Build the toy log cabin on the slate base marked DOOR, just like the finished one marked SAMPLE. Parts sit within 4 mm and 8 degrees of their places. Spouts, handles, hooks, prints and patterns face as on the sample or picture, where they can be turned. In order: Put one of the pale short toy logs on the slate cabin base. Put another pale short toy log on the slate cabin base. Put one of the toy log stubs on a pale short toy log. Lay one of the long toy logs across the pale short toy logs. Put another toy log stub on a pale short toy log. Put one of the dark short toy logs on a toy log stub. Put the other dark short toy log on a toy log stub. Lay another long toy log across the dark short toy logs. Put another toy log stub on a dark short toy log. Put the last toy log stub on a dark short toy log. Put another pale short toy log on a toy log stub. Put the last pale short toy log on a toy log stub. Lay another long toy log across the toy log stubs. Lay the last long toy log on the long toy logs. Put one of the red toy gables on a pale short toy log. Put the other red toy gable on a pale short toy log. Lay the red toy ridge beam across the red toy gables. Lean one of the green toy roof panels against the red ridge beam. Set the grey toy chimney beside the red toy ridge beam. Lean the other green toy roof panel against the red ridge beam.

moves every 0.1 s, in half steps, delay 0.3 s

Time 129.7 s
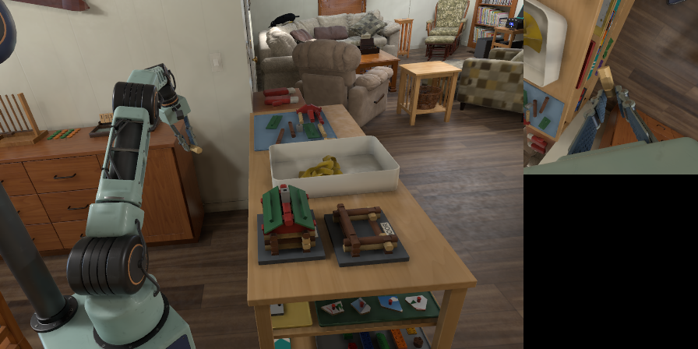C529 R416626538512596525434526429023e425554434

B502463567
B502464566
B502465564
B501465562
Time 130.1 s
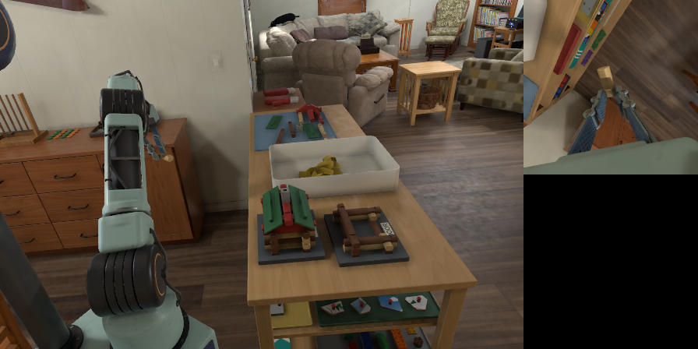C529 R391626522506596526451526417023e422554423

B501466559
B501468556
B502470554
B501473550
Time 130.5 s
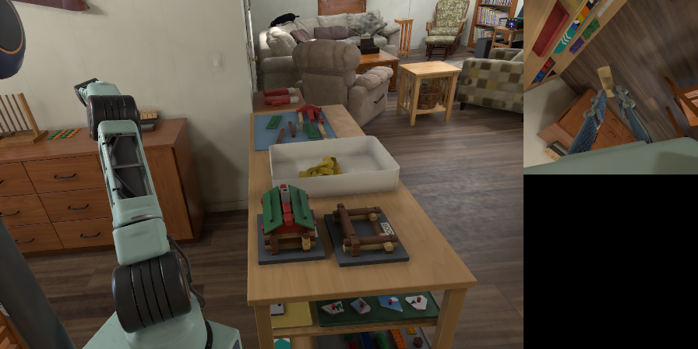C529 R371626503501596527468526409023e421554412

B501475546
B501476542
B501478538
B500481534
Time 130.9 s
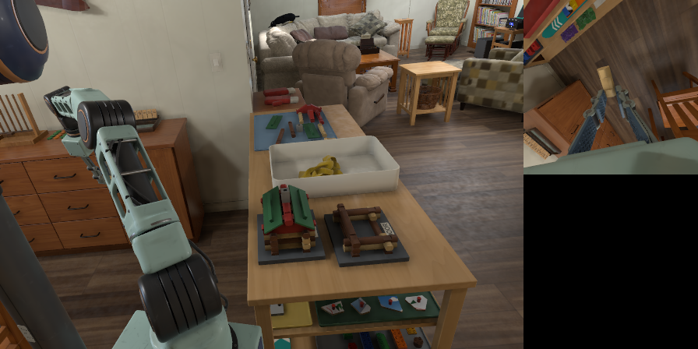C529 R358626485496596527484526405023e422554403

B500484530
B500486525
B500488520
B500491516
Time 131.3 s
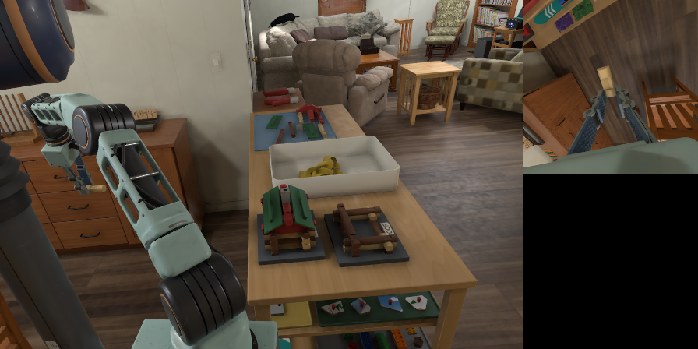C529 R350626470493596526495526404023e423554397

B500494511
B500497506
hold
B500498500
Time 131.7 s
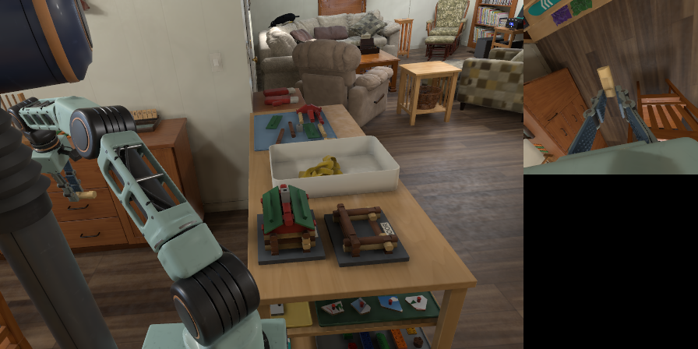C529 R347626462491596526501526403023e425554393

B500496500
B500494500
B500491500
B500489500
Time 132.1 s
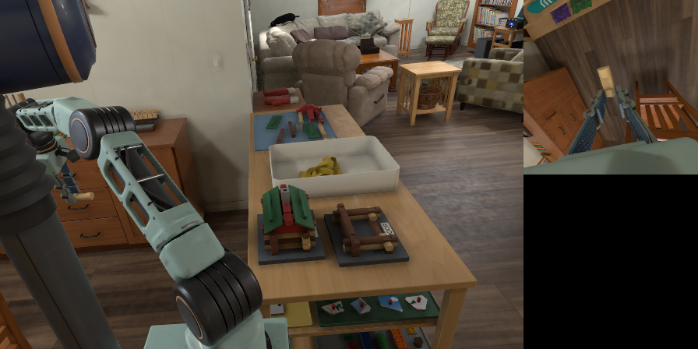C529 R346626461491596526502526403023e425554393

B500487500
B500485500
B500483500
B499481500
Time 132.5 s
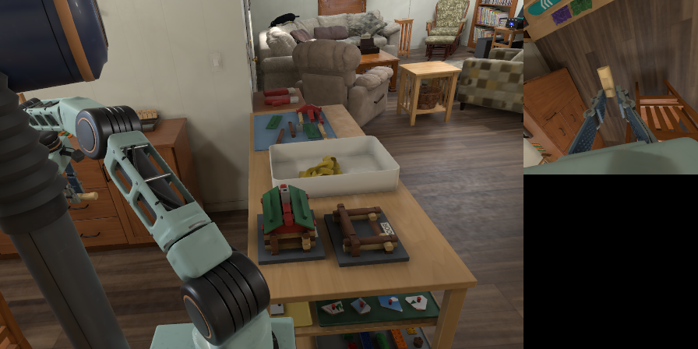C529 R350626461491596526502526403023e429554393

B499479500
B500476500
B500475500
B500474500
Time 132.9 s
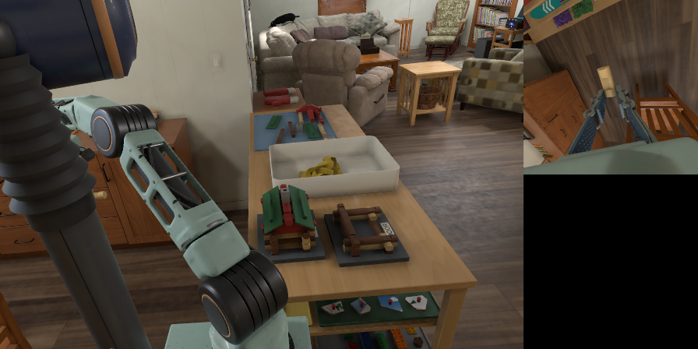C529 R357626461491596526502526403023e436554393

B500472500
B500470501
B499468501
B499468500
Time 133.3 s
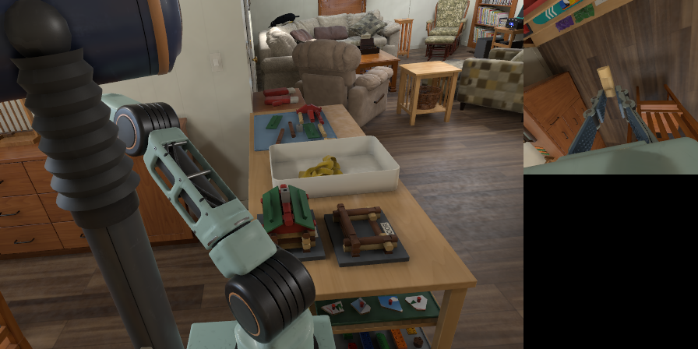C529 R368626461491596526502526403023e447554393

B499466500
B500465500
B500464500
B500463500
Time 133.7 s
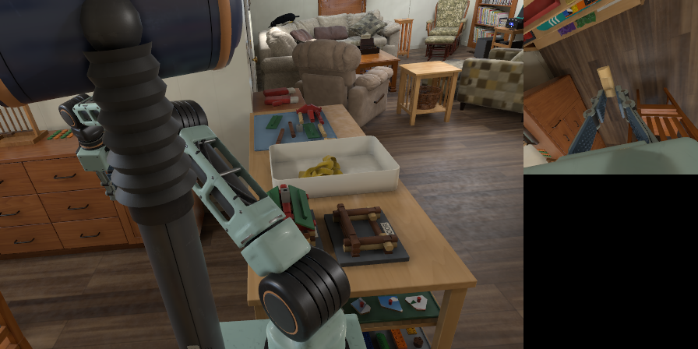C529 R382626460491596526502526403023e460554393

B499462500
B499461500
B500461500
B500460500
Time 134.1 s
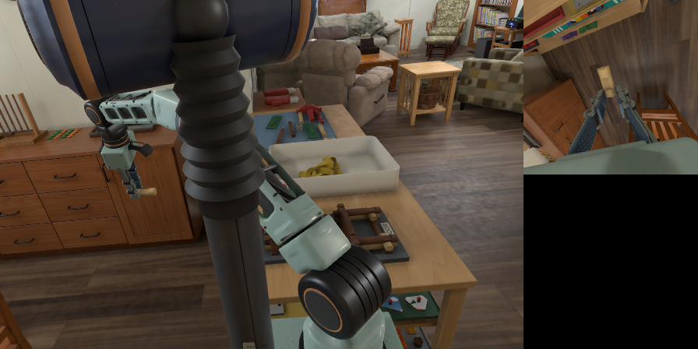C529 R397626461491596526502526403023e476554393

B499460500
B499460501
B500460501
B500460500
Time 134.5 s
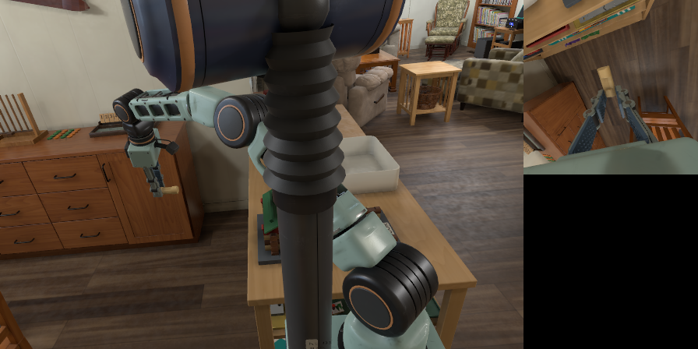C529 R415626461491596526502526403023e493554393

B499460500
B499461500
B500461500
B500461500
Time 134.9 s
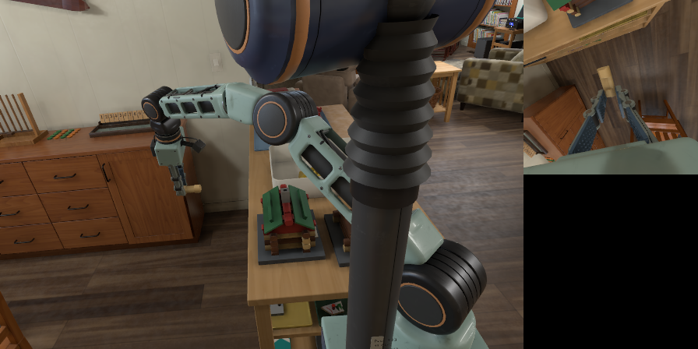C529 R432626461491596526503526403023e511554393

B500462500
B499463500
B499464500
B500465500
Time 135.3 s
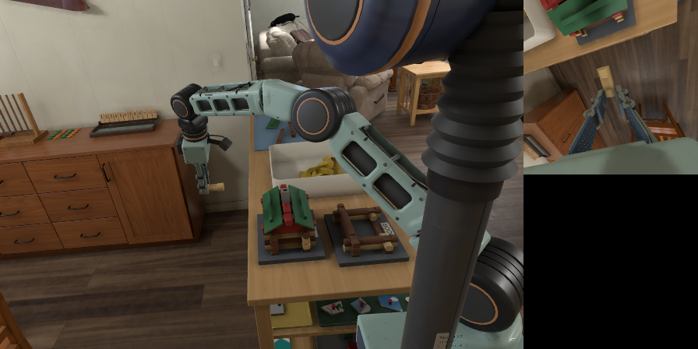C529 R449626461491596526503526403023e528554393

B500466500
B500467501
B499468501
B499470500
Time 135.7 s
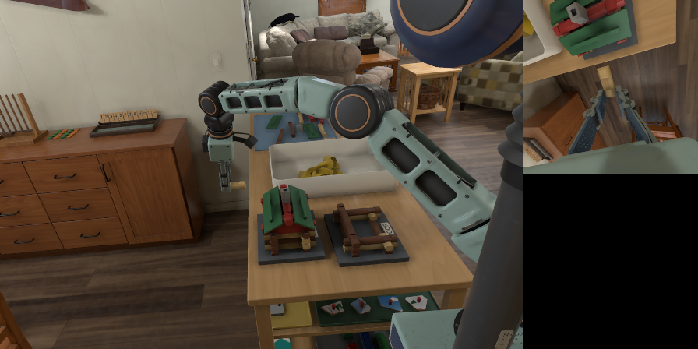C529 R465625461491596526503526403023e544554394

B500472500
B500473500
B500475500
B499477500
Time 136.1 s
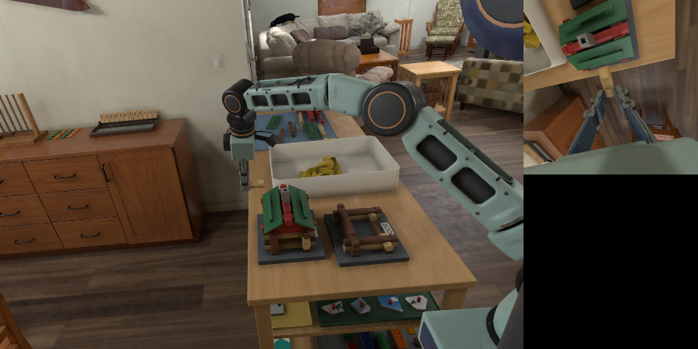C529 R479626461491596526503526403023e558554393

B500479500
B500481500
B500483500
B499485500
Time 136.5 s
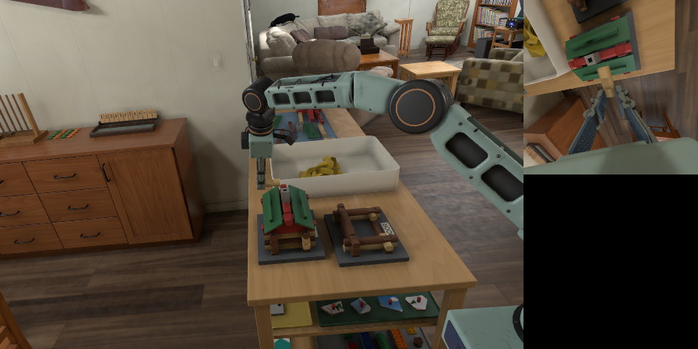C529 R490626461491596526503526403023e569554394

B500487500
B500489500
B500491500
B500493500
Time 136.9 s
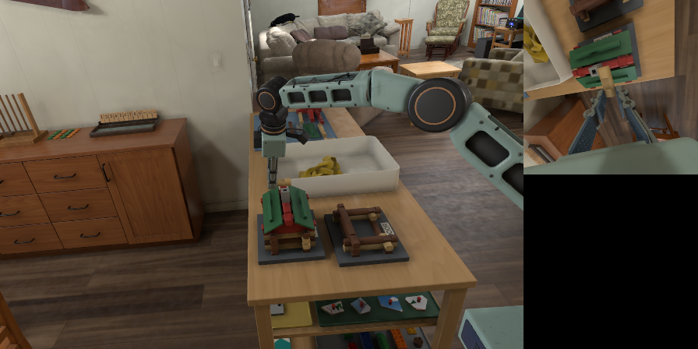C529 R498626461491596526503526403023e577554394

B500496500
hold
B500499502
B500497505
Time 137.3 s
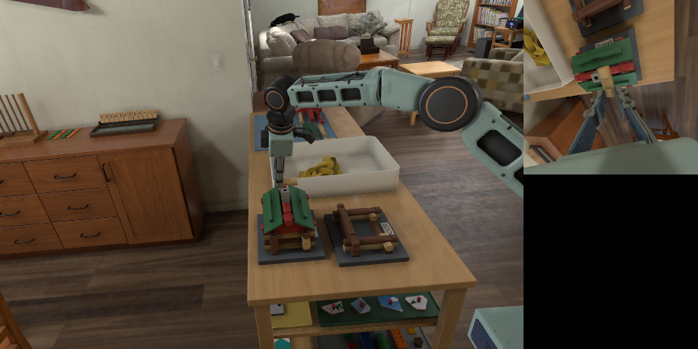C529 R502626461491596526503526403022e581554394

B500494509
B500491514
B500489519
B500486524
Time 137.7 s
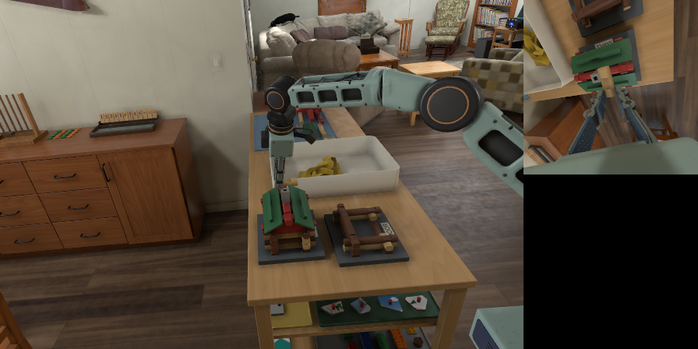C529 R502626460491596525503526403022e581554393

B500484528
B500481532
B501479536
B501477539
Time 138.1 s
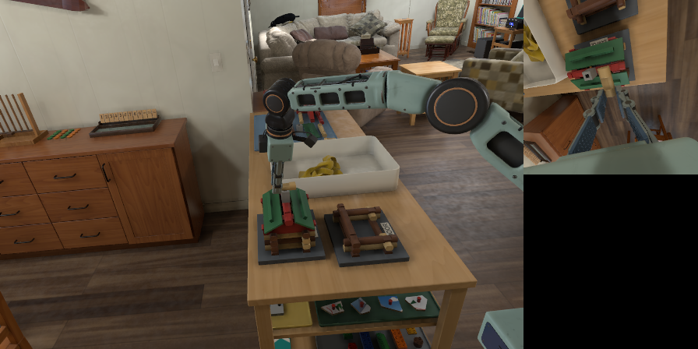C529 R500626453489596525509526404022e583554391

B501475543
B501473547
B501471550
B501469553
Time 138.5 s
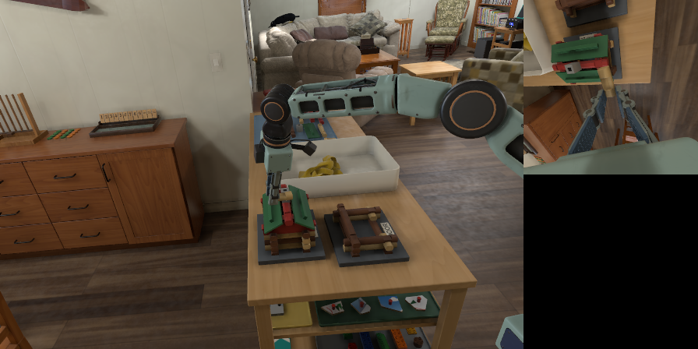C529 R497626439487596524519526405022e586554386

B501467556
B502466558
B502465560
B502463563
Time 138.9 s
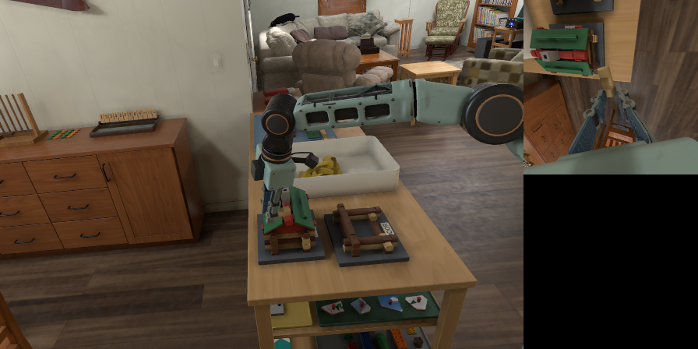C529 R495626418484596521533526409022e591554379

B502463565
B502462566
B502461566
B502460568
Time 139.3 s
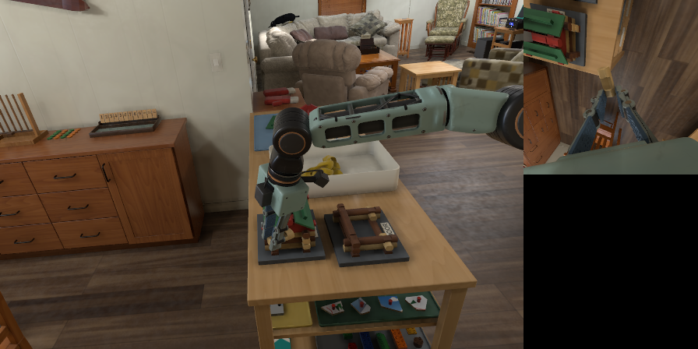C529 R498626393480596518549526417022e599554372

B502461568
B502460568
B502461567
B502461567
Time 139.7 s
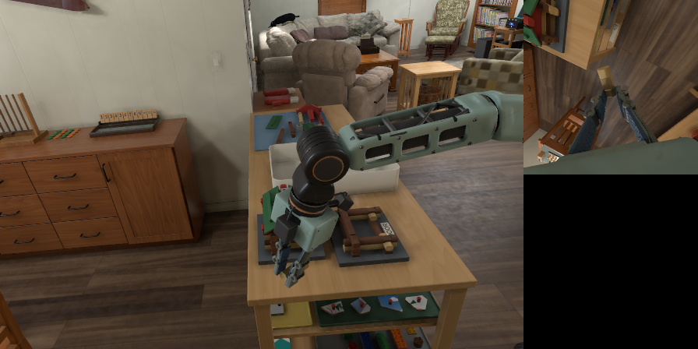C529 R506626366477596514565526428022e609554366

B502461567
B502462566
B502463564
B502464562
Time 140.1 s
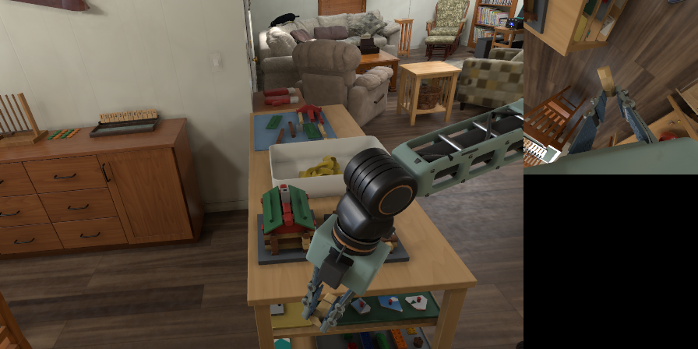C529 R519626341474596509578526443022e621554363

B502464561
B502466559
B501468556
B501469553
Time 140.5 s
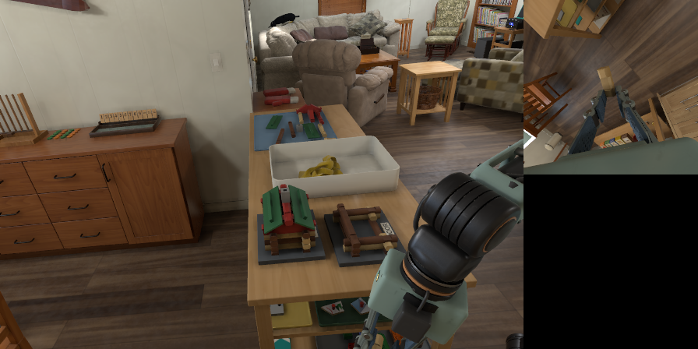C529 R536626320473596503588526460022e632554361

B501471550
B501473546
B501475543
B501477540
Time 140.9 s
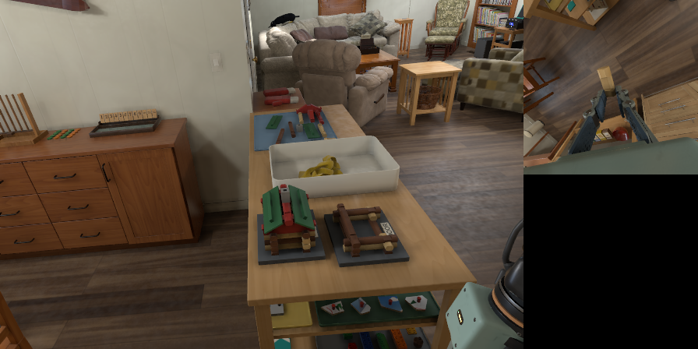C529 R555626305473596499593526476022e641554362

B500479536
B500482531
B500484527
B500487523
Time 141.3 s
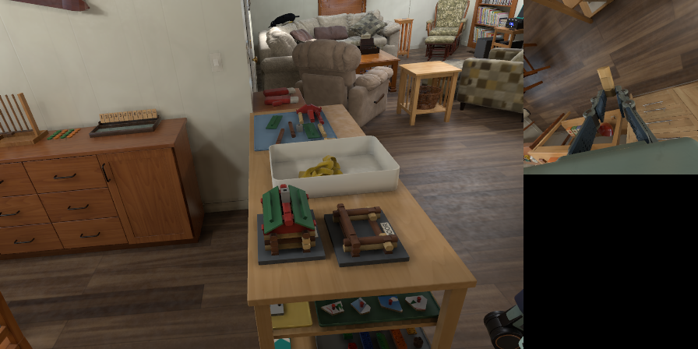C529 R570626296473596495596526488022e649554364

B500489519
B500492514
B500494509
B500497505
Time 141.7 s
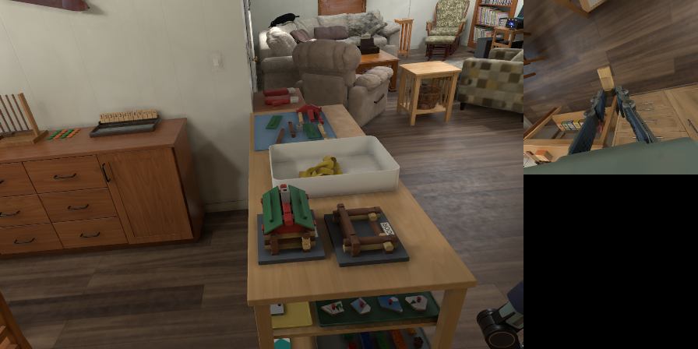C529 R581626291474596493596526497022e653554365

hold
B500498500
B500496500
B500493500
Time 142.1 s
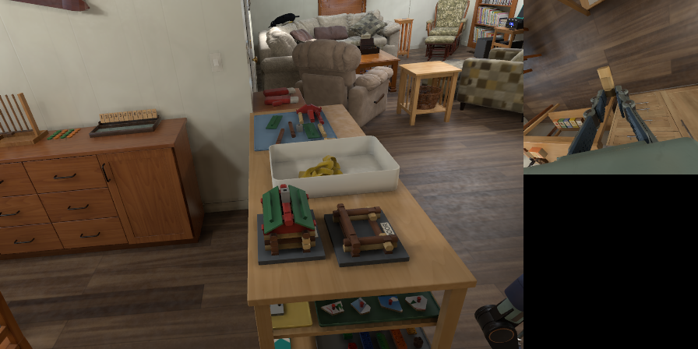C529 R585626289474596492597526500022e655554366

B500491500
B500488500
B501486500
B501484500
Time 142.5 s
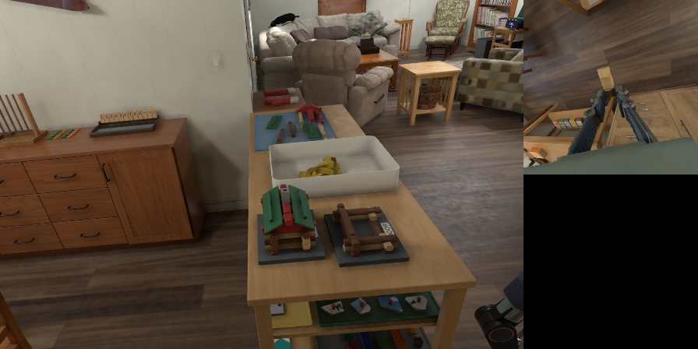C529 R585626291474596492597526500022e655554368

B500482500
B500480500
B500479500
B500477500
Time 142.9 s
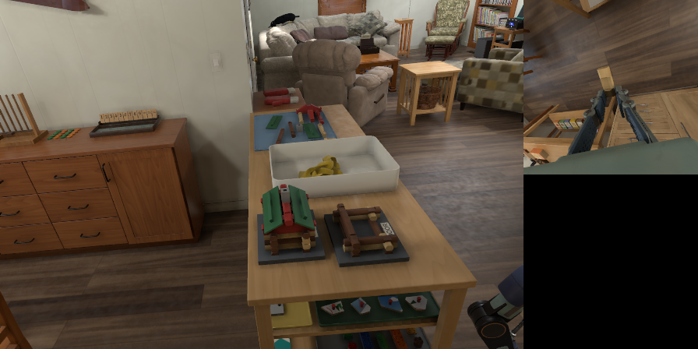C529 R585626297474596492597526500022e655554374

R500500500 B501474500
B501473500
B500471500
B500469500
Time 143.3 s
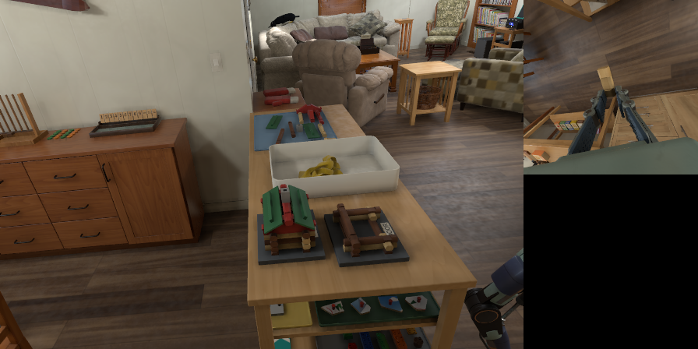C529 R585626306474596492597526500022e655554383

B501468500
B501467500
B501466500
B500464500
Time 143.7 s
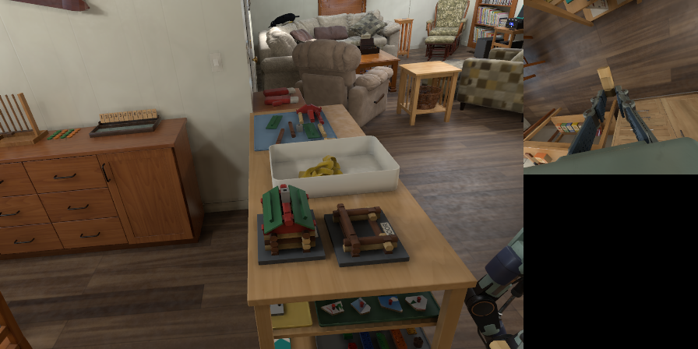C529 R585626319474596492597526500022e655554395

B500463500
B501462500
B501462500
B501461500
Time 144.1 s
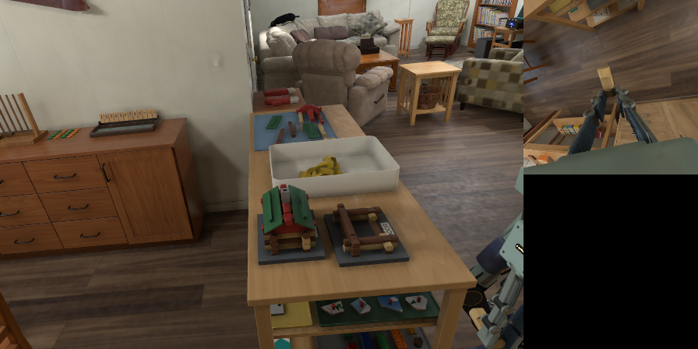C529 R585626334474596492597526500022e655554410

B500461500
B500460500
B501460500
B501460500
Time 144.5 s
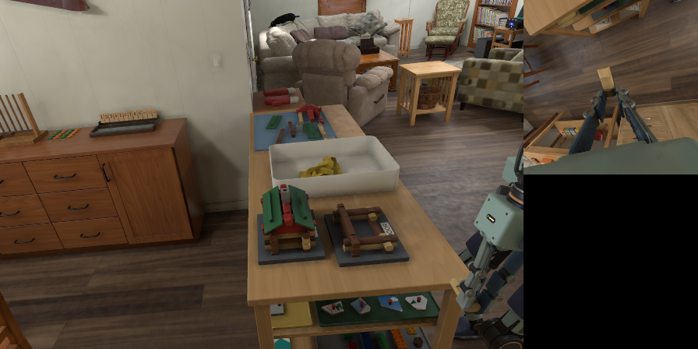C529 R585626351474596492597526500022e654554427

B501460500
B501460500
B501460500
B500461500
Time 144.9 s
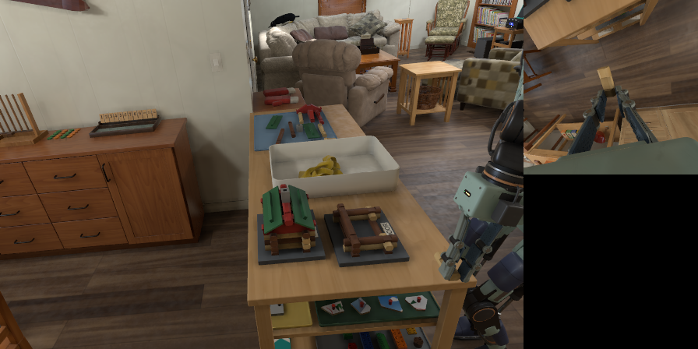C529 R584626368474596492597526500022e654554445

B500461500
B501462500
B501463500
B500464500
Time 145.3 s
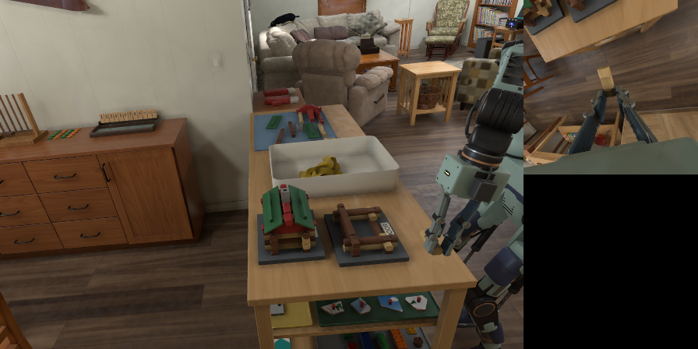C529 R584626386474596492597526500022e654554462

B500465500
B501466500
B501467500
B501468500
